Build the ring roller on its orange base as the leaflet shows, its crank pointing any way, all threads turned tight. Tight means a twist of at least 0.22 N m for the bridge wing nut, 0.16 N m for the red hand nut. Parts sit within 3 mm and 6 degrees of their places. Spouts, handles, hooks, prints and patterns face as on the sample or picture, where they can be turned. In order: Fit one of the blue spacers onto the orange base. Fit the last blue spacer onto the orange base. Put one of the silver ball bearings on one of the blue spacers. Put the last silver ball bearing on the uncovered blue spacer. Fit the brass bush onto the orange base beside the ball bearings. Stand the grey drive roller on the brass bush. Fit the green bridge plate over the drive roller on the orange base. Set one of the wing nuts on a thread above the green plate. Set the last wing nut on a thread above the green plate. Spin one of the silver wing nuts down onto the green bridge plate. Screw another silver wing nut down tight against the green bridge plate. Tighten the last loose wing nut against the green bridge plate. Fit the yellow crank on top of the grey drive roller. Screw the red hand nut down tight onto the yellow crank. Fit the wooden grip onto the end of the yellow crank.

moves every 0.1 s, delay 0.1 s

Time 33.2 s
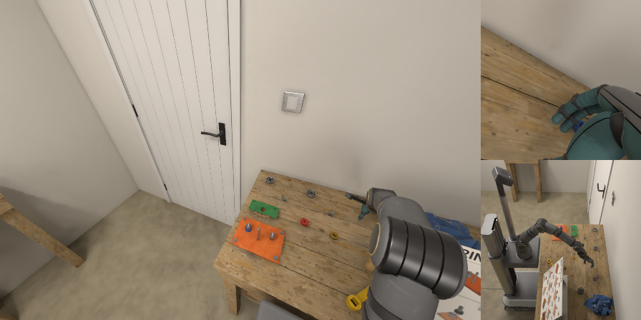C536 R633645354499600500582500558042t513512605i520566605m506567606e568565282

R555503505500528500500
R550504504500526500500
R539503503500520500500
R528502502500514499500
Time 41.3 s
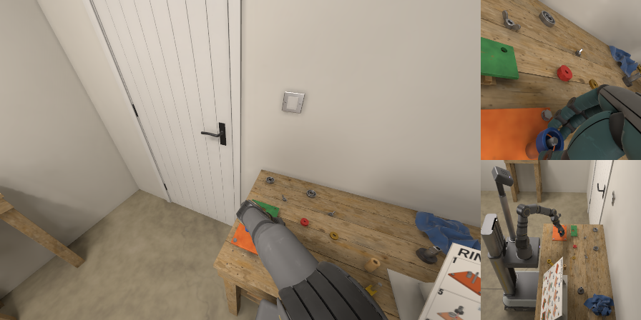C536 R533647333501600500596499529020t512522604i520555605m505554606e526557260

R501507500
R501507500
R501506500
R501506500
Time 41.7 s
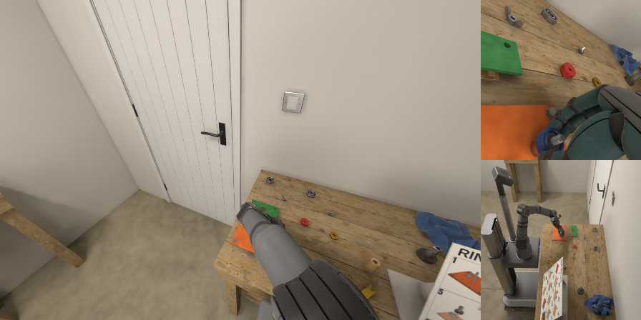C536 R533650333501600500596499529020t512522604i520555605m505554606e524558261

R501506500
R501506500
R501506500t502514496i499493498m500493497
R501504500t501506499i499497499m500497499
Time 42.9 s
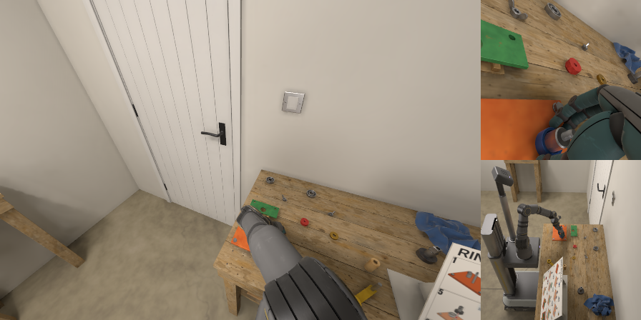C536 R533653333501600500596499529032t512516605i520561605m505561606e522559262

Rt501500500m500501499
hold
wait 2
R502488501500499501500
R505476504500498501500t500497500i500502500m500503500
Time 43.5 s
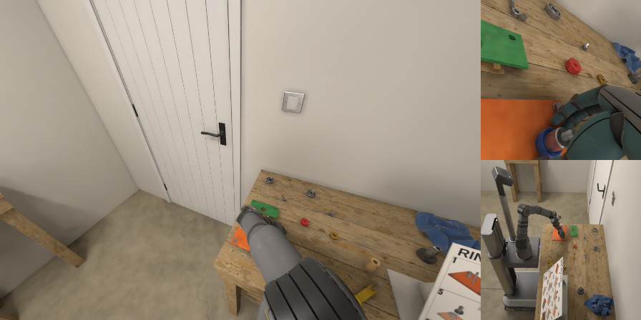C536 R533653333501600500596499529038t513514605i520565605m505565605e522559262

R513465512500494500500t500492500i500508500m500508500
R523465522500489500500t500489500i500511500m500511500
R533476531500484500500
R539489537500481500500
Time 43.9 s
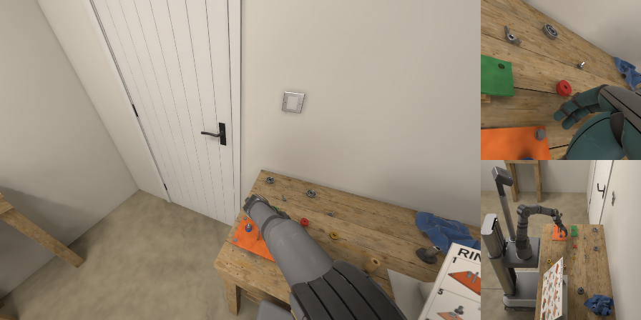C536 R538642339500600500592500538055t513506605i520574606m505574605e529555260

R542499540500480500500
R542503541501480500500
R543505541501479500500
R543505541501479500500
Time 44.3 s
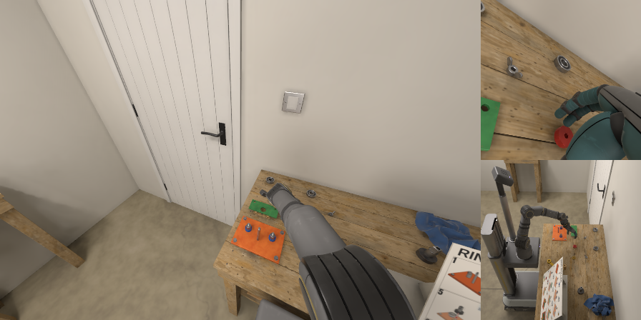C536 R553641353500600499580500560061t513503605i520576605m505576605e533556266

R543505541501479500500
R542505541501479500500
R542506541501479500500
R542506541500479500500
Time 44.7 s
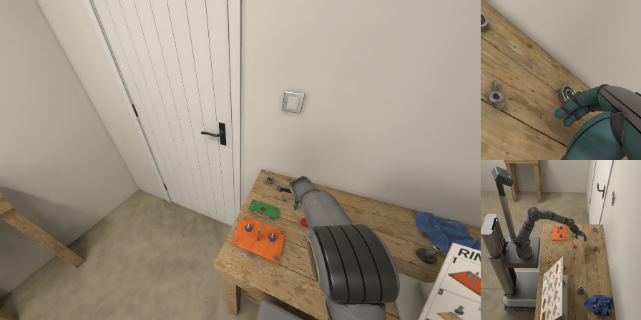C536 R568643369501600500561500579061t513503605i520576605m505576605e539559276

R542506541500479501500
R542505541500480501500
R540505538501481501500
R536505535501483501500
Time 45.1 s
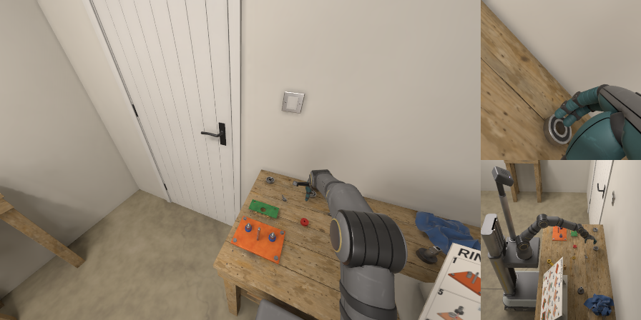C536 R583645384501600499539501592061t513503605i520576605m505576605e555567287

R528504527502486501500
R520502519501490501500
R511501509
hold
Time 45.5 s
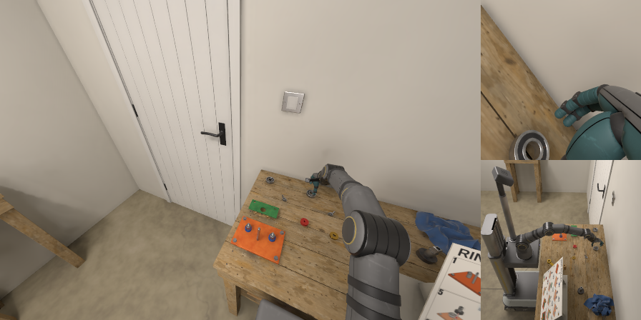C536 R593646393500600499523501597061t513503605i520576605m505576605e568577294

hold
R500500500
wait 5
R499500499
hold
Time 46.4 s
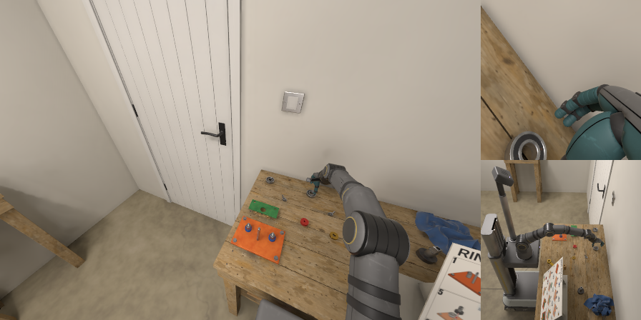C536 R593646394500600500522500597061t513503605i520576605m505576605e569579295

hold
hold
R500508499
R500517499
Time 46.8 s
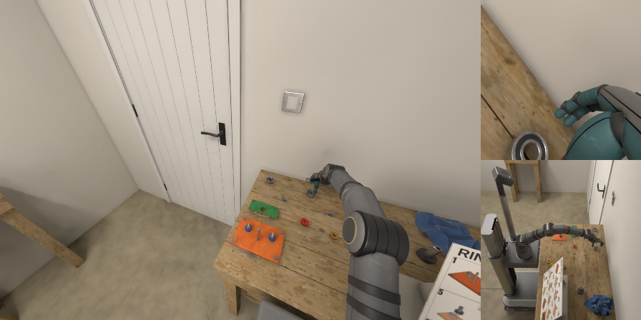C536 R593646393500600500522500597061t513503605i520576605m505576605e569579294

R500523498
R501522498t500502500i500498500m500497500
R501516499t500504500i500495500m500495500
R501510500t500504500m500495500
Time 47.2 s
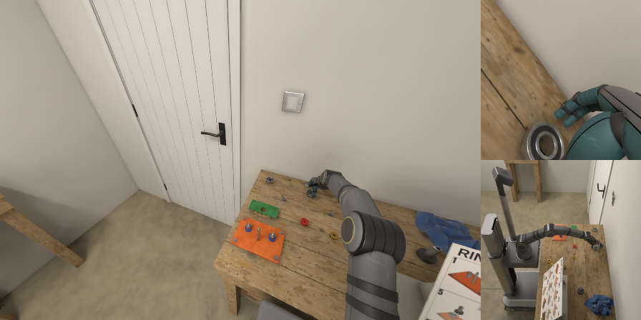C536 R593654393500600500523500597059t513504605i520575605m505575605e570580296

R500505500t500504500i500495500m500495500
Rt500504500i500495500m500495500
Rt500504500i500495500m500495500
Rt500504500i500495500m500495500
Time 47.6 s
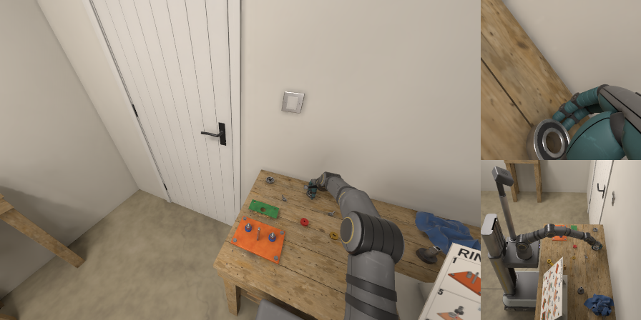C536 R593656393500600500522500597048t513508605i520568605m505568605e570582296

Rt500504500i500495500m500495500
Rt500499500i500498500m500495500
Rt500507499i499497499m500498499
Rt501516498i499494499m500495499
Rt501523496i499491499m500493498
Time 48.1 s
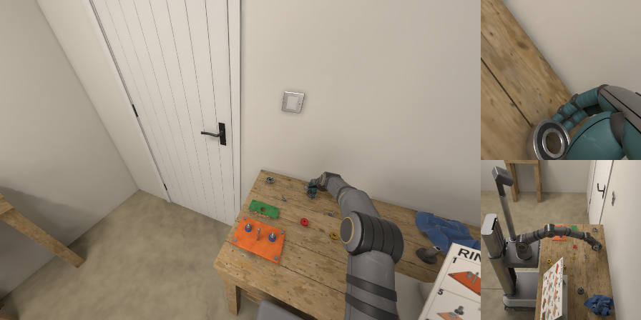C536 R593656393500600500522500597043t513509605i520565605m505564605e570582296

Rt501521497i499491499m500492498
Rt501521496i499488498m500489497
hold
hold
R496489497500497500500
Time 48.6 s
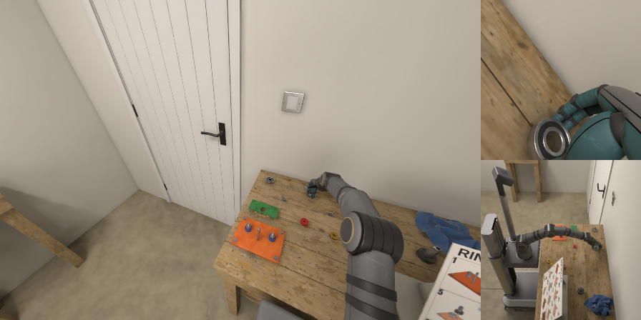C536 R593656393500600500522500597040t513512605i520565605m505564605e570582296

R490480493500494500500
R477477485501488500500
R464481478500483500500
R455487472500478500500
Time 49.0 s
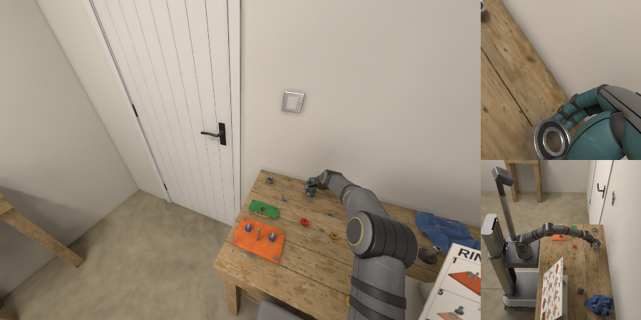C536 R587650389500600500513500599040t513512605i520565605m505564605e570577293

R451490470500476500500
R450492470500476501500
R450492470500476501500
R450492470499476501500
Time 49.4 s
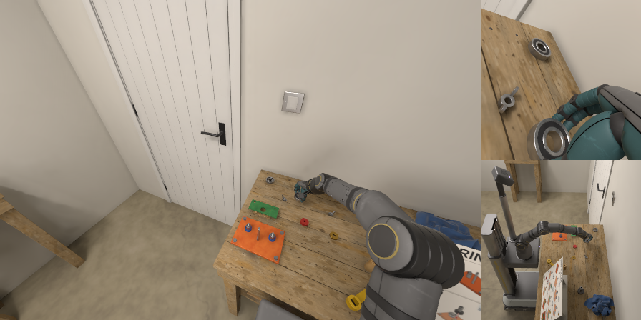C536 R570647379500600501484499599040t513512605i520565605m505564605e571567283

R451492470499475500500
R451492470499475500500
R451492470500475500500
R450492470500476501500
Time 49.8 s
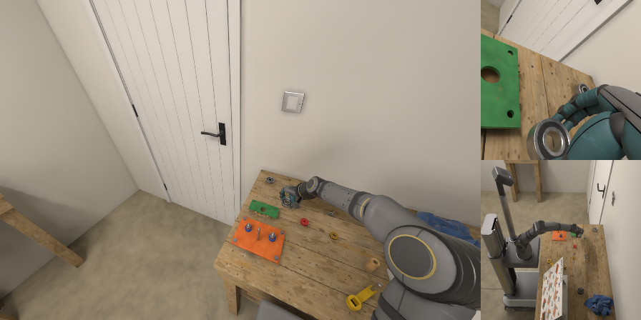C536 R551644368501600500454500589040t513512605i520565605m505564605e572562276

R450492470499476501500
R450493470499476501500
R451493470499476501500
R451493470500476501500
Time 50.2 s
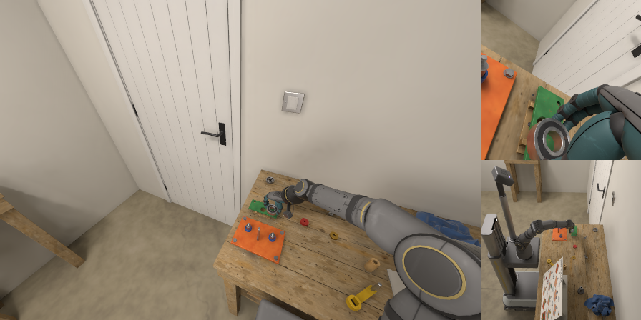C536 R533642356501600500429500571040t513512605i520565605m505564605e572560272

R452495471500476501500t503521496
R454500473500477500500
R460506476499480500500
R473511483499486500500
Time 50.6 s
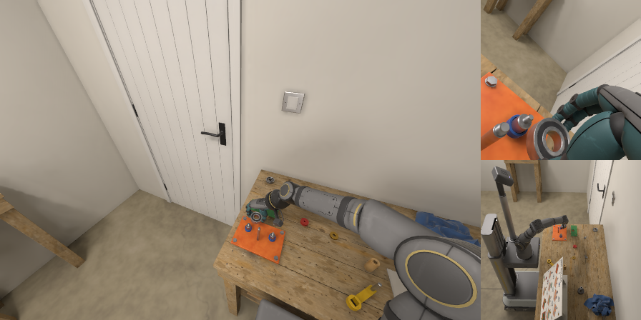C536 R515641346500600501412500547040t514512605i520565605m505564605e570559272

R487514491
R497511497
R500505500500500501500
hold
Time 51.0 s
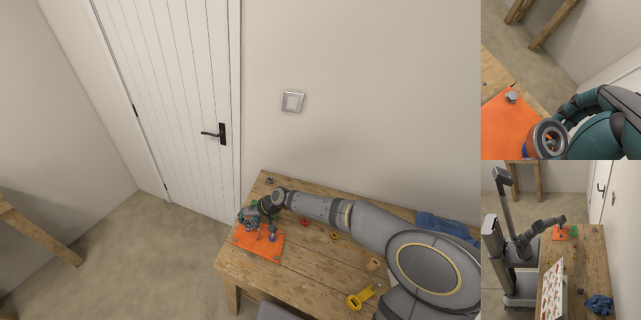C536 R510645342500600500408500538040t514512605i520565605m505564605e570561275

Rt500521496
hold
hold
hold
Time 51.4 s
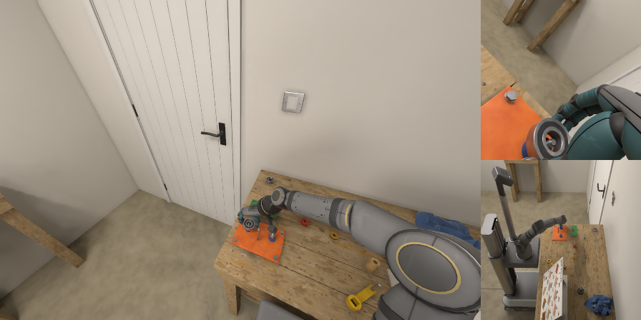C536 R510645342500600500408500538040t513512605i520565605m505564605e571561276

hold
R502499500
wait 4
R500499501
R499499503
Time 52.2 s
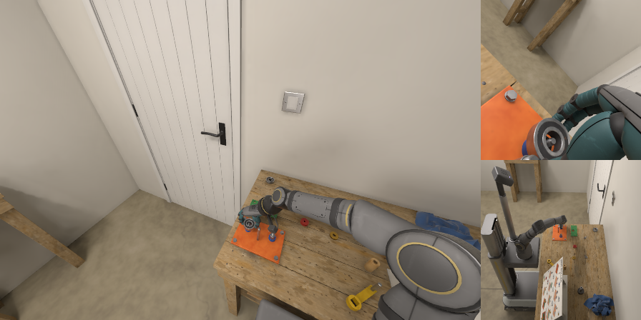C536 R510645342500600500408500539040t513512605i520564605m505564605e571561276

R499502503
R499504502
R500505500
R501505500
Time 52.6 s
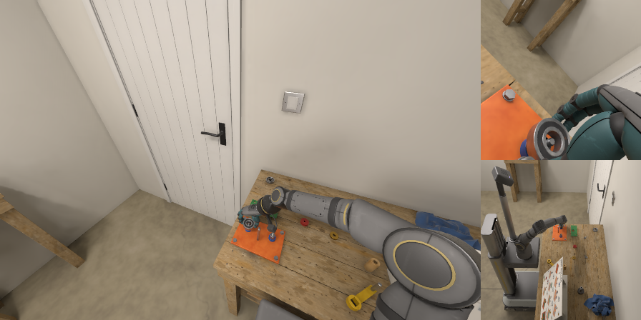C536 R510646343500600500408500539040t513512605i520564605m505564605e571562277

R501506500
R501506500
R501506500
R501506500t501520496i499489498
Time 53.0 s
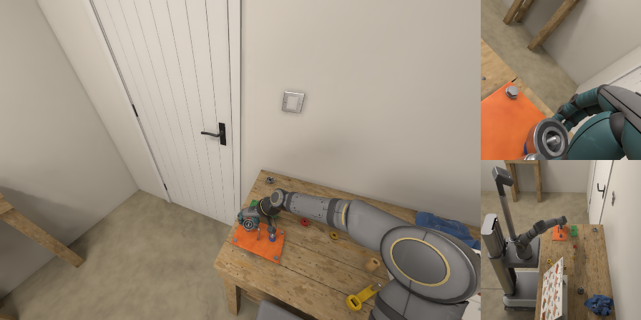C536 R510648343500600500408500539040t513512605i520564605m505564605e571563278

R500505500t500510499i499495499m500495499
Rt500499500i500501500m500500501
Rm500501500
Rt500499500i500502500m500502500
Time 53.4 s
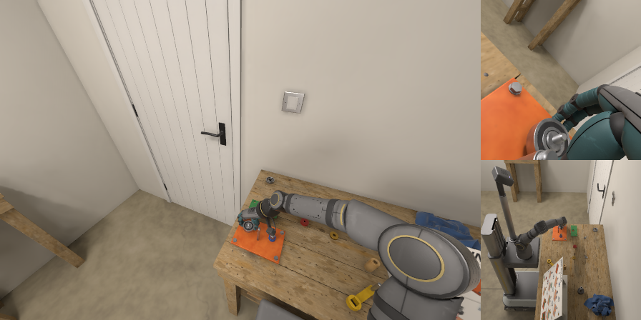C536 R510651343500600500408500538042t513510605i520565605m505564606e571564279

Rt500499500i500502500m500502499
Rt500497500i500503500m500503500
Rt500494500i500507500m500507500
Rt500496500
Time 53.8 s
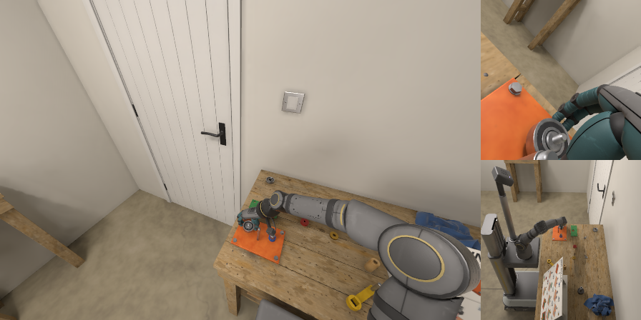C536 R510650343500600500408500539048t513508605i520568605m506568605e571564279

hold
Rm500502500
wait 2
R501489500t500498500i500502500m500503500
R501479500
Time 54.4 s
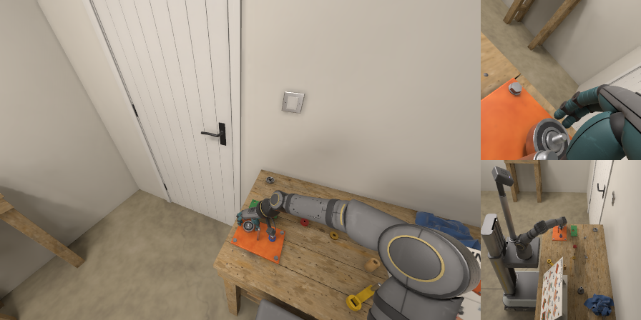C536 R510650343500600500408500539057t513504605i520574605m506573605e571564279

R501474500
R501479500
R501487500
hold
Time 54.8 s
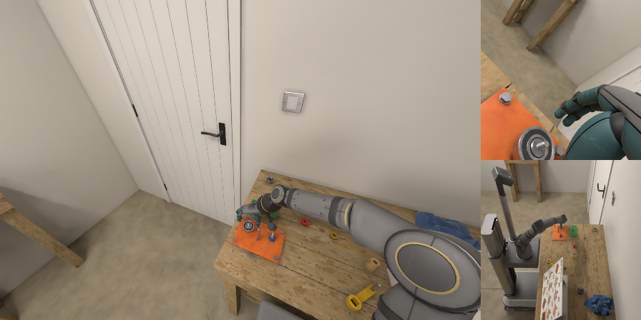C536 R510643344500600500408500539060t513503605i520575605m506576605e570561275

hold
hold
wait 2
B500502500
B499503500
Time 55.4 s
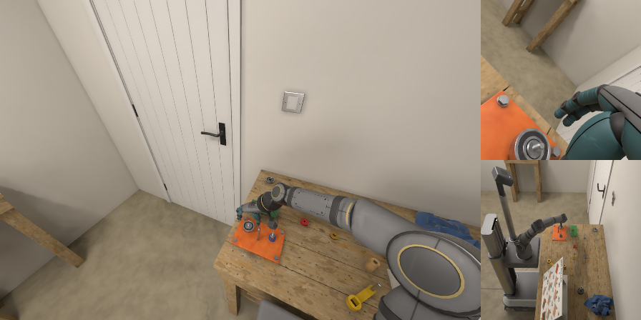C536 R510642343500600500408500539060t513503605i520575605m506576605e570561275

B499505500
B499506500
B499507500
B498507500
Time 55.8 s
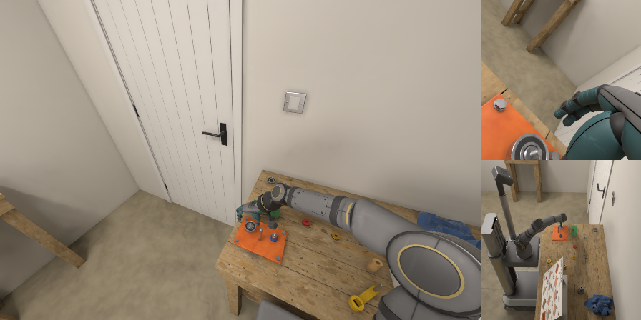C536 R510642343500600500408500539061t513503605i520575605m506576605e570561275

B498508500
B498509500
B498510500
B497510500
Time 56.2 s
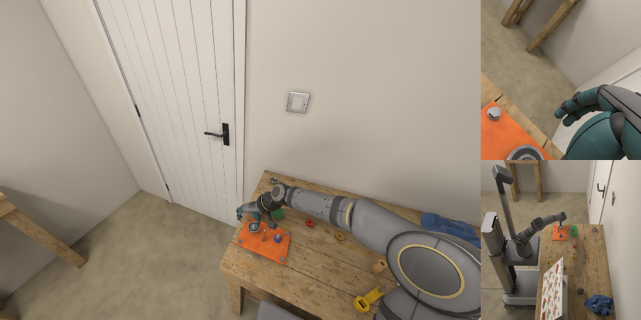C536 R510642343500600500408500539061t513503605i520575605m506576605e571561275

B497510500
B498511500
B498511500
B498510500
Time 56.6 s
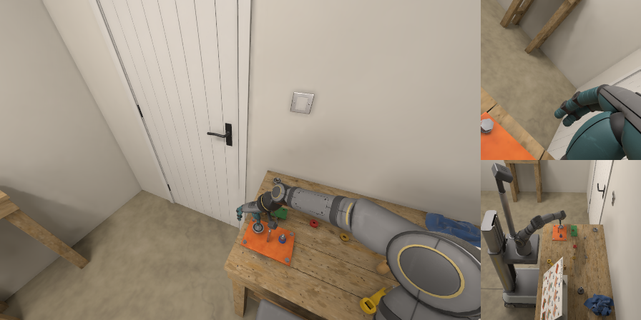C536 R510642343500600500408500539061t513503605i520575605m506576605e571561275

B498510500
B498510500
B498509500
B498508500
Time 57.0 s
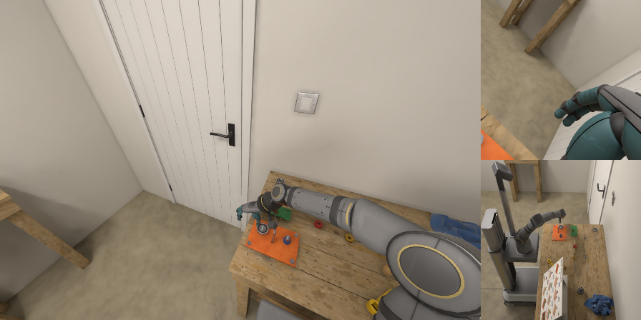C536 R510642343500600500408500539061t513503605i520575605m506576605e571561275

B498507500
B499506500
B499505500
B499503500
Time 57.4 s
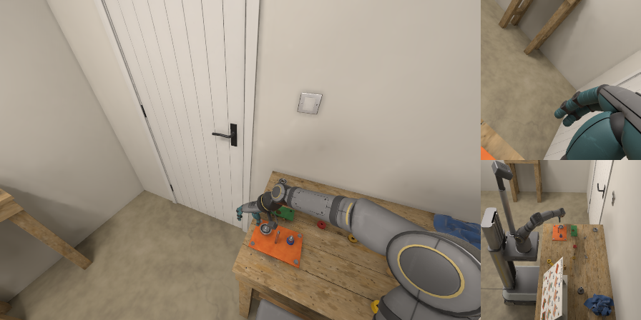C536 R510642343500600500408500539061t513503605i520575605m506576605e570561275

B499502500
hold
hold
hold
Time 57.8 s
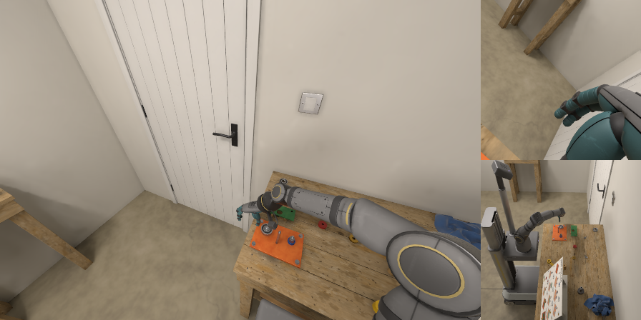C536 R510642343500600500408500539061t513503605i520575605m506576605e570561275

hold
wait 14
R503489503500502500500
R507480507499506501500
R516481519497514502500
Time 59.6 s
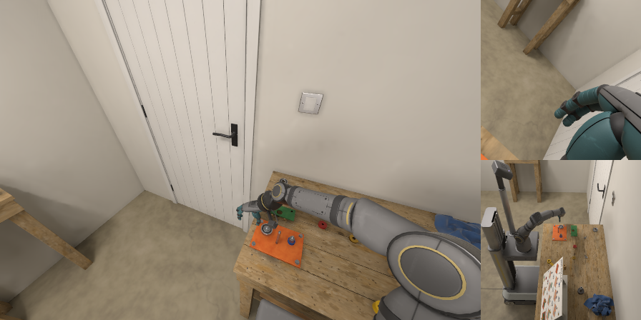C536 R510640344500600500408500540061t513503605i520575605m506576605e570560274

R525491530496522503500
R531500538495528503500
R533504540495530504500
R533505541496531504500
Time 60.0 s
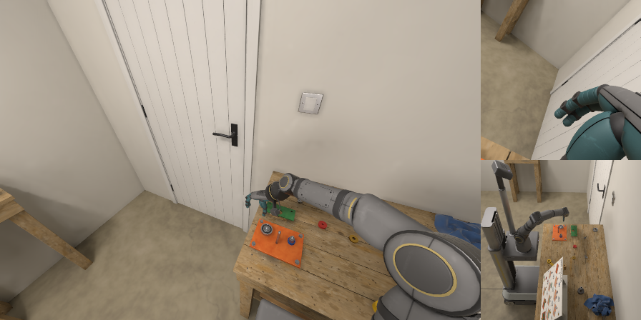C536 R519637355496600495423500564061t513503605i520575605m506576605e569560274

R534506541496531505500
R534506540497531505500
R534507540498531505500
R533507540498531505500
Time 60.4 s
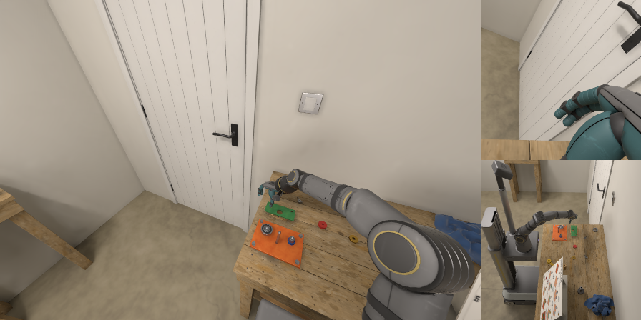C536 R531639370487599493454500589061t513503605i520575605m506576605e568563280

R533506540499530506500
R534506539499530506500
R534506539500531506500
R533507539501531506500
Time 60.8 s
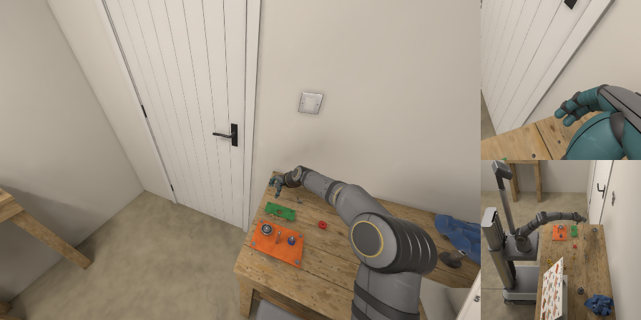C536 R542641385477597497491501600061t513503605i520575605m506576605e565568286

R533507539502531506500
R533507538502530506500
R532506538502530506500
R531506536502529505500
